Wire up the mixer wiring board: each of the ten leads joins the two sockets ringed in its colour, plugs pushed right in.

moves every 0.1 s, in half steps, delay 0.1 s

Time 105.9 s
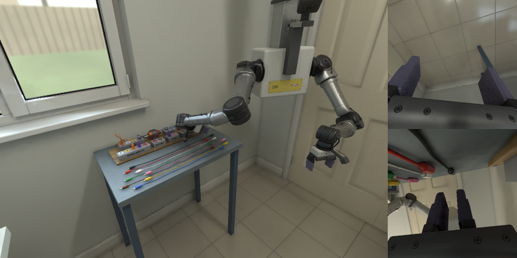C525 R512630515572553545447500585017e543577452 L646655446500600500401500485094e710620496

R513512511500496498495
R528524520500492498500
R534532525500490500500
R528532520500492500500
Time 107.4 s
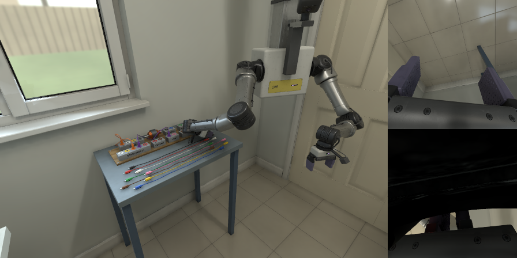C525 R519640520569553550441500581009e548584453 L646655446500600500401500485094e710620496

hold
hold
hold
R492478497
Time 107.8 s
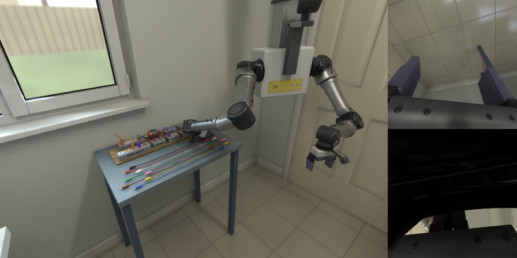C525 R519640520569553550441500581005e548584453 L646655446500600500401500485094e710620496

R482452495
R460430493498504504500
R442420495495508508500
R425422504489522517500
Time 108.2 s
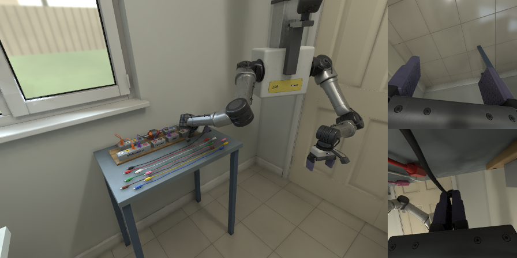C525 R511627519568556547443500582005e543576452 L646655446500600500401500485094e710620496

R419430511484534529500
R418444517481544539500
R426456518482548545500
R436466517486548547500
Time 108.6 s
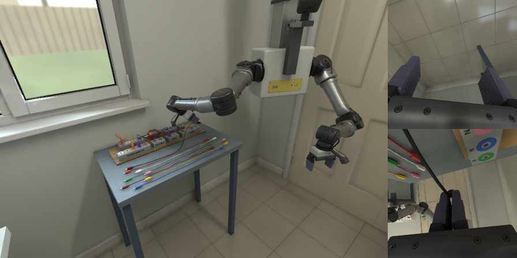C525 R495614522561577520469500595005e525565457 L646655446500600500401500485094e710620496

R440472517490548549500
R443478515496548550500
R445480513500550550500
R449486512504550550500
